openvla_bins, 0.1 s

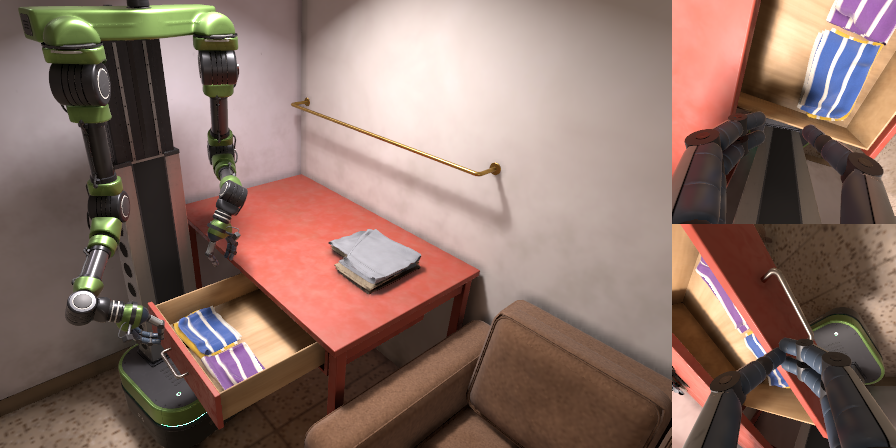R -531 338 1376, 40 65 64, -88 47 7, 0, tips 0 -7 144, 12 3 146, -12 3 146. L -397 120 1613, -4 88 47, -59 36 -73, 40, tips 0 29 146, 12 -28 147, -12 -28 147. Base. Camera 1747, 4 -88 -47

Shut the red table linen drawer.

127 133 130 133 136 126 0 128 133 125 128 124 126 128 124 126 135 123 132 129 123 126 81 128 128 128 128 128 128 128 128 128 128 128 128
